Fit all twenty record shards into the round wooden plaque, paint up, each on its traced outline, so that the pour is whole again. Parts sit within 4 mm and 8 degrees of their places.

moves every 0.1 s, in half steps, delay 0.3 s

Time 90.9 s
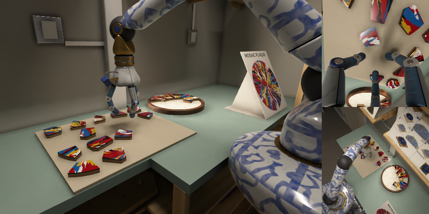C519 R469554390501600501450500587053t500465647i530517647m470518647e540458373

R429514408499546502500
R436528419499542502500
R450538437500534503500
R465540456500522503500
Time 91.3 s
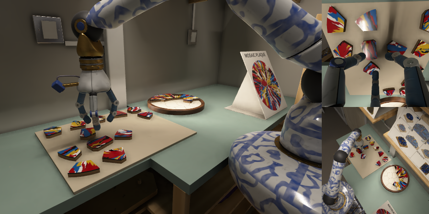C519 R452555368501600500487500599053t500465647i530517647m470518647e527468362

R483524480499512502500
R494508495
hold
hold
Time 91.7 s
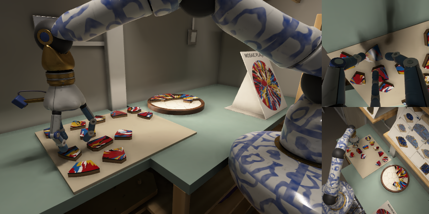C519 R442563356501600500510500600053t500465647i530517647m470518647e520477356

hold
hold
hold
R500498503
hold
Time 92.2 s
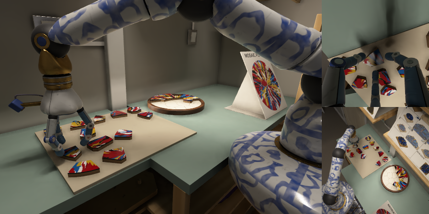C519 R442563355500600500510500599053t500465647i530517647m470518647e520477356

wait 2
R505502496
R508506496500498500500
R505512496
R501516498
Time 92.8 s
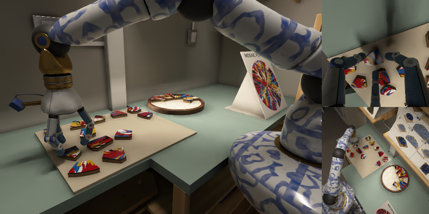C519 R442563356500600500510500599053t500465647i530517647m470518647e520477356

R500518500
R502516501
hold
R500502500
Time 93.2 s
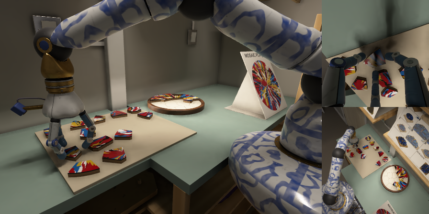C519 R443566355500600500510500600053t500465647i530517647m470518647e520478356

hold
hold
R500482500
R500468500
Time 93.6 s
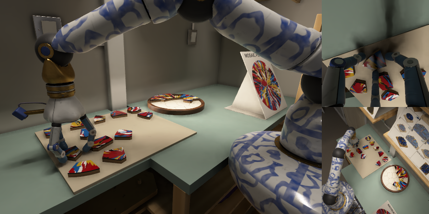C519 R443568355500600500510500600053t500465647i530517647m470518647e520478356

R500476500
hold
hold
hold
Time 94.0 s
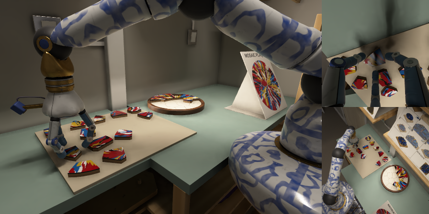C519 R443563355500600500510500600053t500465647i530517647m470518647e521476356

R501500498506496499500t500502499i497499499m503498499
R502498497511492496500t500506499i493496498m507496498
R502496494515490494500t500501500i498499500m502499500
R500498493517488490500t500504499i495497499m505497499
R501500496514488491500t500498501i503502501m497501501
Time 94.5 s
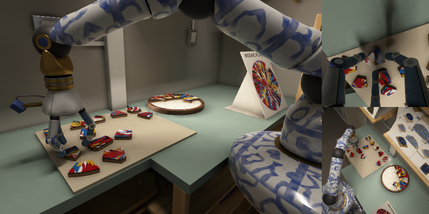C519 R443563355501600503507497600051t500466646i529517646m471517646e520477354

R501498496509492494500
R502498497507496498500
hold
hold
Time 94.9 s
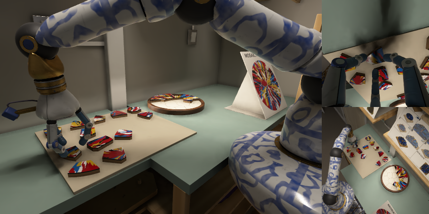C519 R443563354506599513499487599045t500469646i526515646m474515646e518480349

R500500503
Rt500498500i502501500m498501500
R500500503496504502500
R499500504491508506500
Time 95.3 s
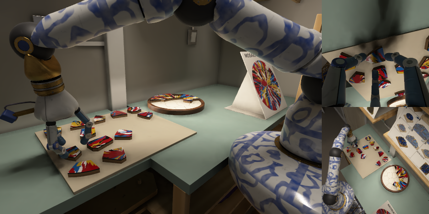C519 R443563354506599516497484599049t500467647i528517646m472516646e518480349

R498500506484512508500
R498500506481514508500
R498500506485512506500
R499500504491508506500
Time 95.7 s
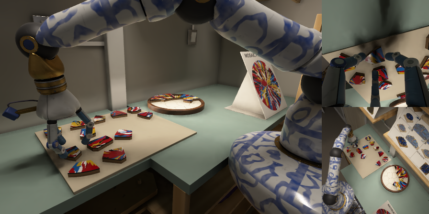C519 R443563355504600509503491600053t500465647i530518646m470517647e519478352

R500502503495504504500
R500500500
hold
hold
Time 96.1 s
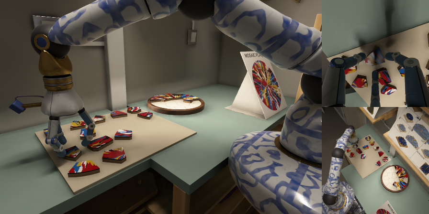C519 R443563355500600501510499599053t500465647i530518646m470517647e521476355

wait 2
R502508501
R502518501497500500500
R500520500
R500514500
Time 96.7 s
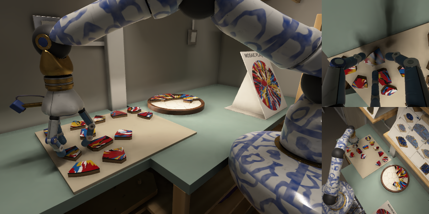C519 R443564355500600500510500599053t500465647i530518646m470517647e521476355

R500508500
hold
hold
hold
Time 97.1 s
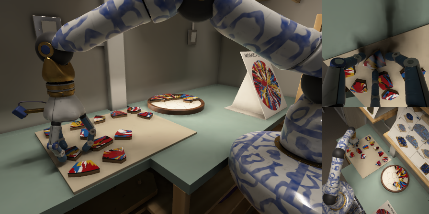C519 R443568355500600499510501599053t500465647i530518646m470517647e520478356

Rt500503500i498499500m502499500
Rt500506500i496498500m504498500
Rm504498500
Rt500506500i496498500m504498500
Rt500506500i496498500m504498500
Rt500506500i496497500m504498500
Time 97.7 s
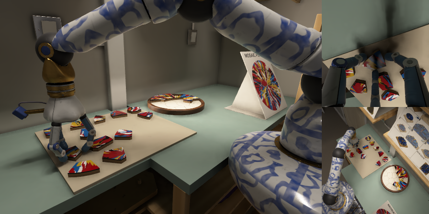C519 R443568355500600499510501599046t500470647i527516646m473516647e520478356

Rt500500499i499499500m499500500
Rt500504498i496497498m504497498
Rt500507497i493496497m508495497
hold
R500496500
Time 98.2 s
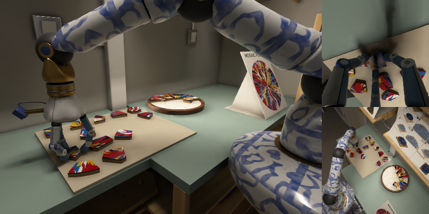C519 R443568355500600499510501599041t500473647i525515647m474515647e520478356

R500484500t500506498
R502472501
R510472507500498500500
R518476519500492500500
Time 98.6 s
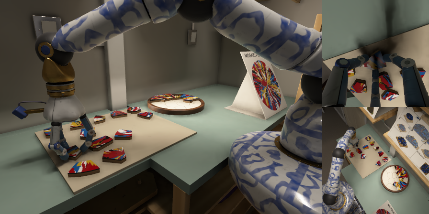C519 R443566355500600499510501599039t500474647i524515646m475515646e520477356

R535476539500482500500
R551476559501472498500
R569482578501462498500e550448550
R579490588500456500500
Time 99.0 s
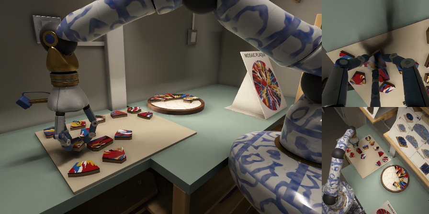C519 R447561360499600499503501600039t500474647i524515646m475515646e525471358

R586494592498456499500
R584498591500456497500
R583500593501456498500
R583500593501456498500
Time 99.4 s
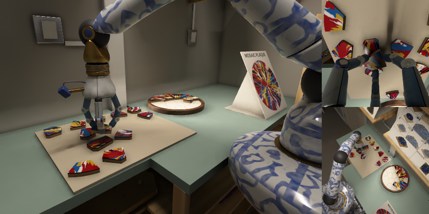C519 R463558379499600499472500596039t500474647i524515646m475515646e537459370

R583500593500456497500
R584500591500454497500
R584498594501454498500
R583498593500456500500
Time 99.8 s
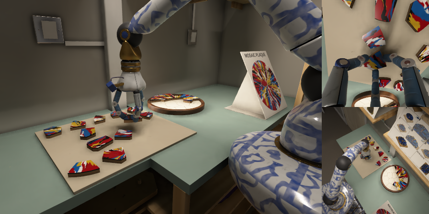C519 R482558399500600499441500581039t500474647i524515646m475515646e549453379

R581500592500456500500m506494498
R584500591501456498500
R583500593501456498500
R583500593500454497500e551508546
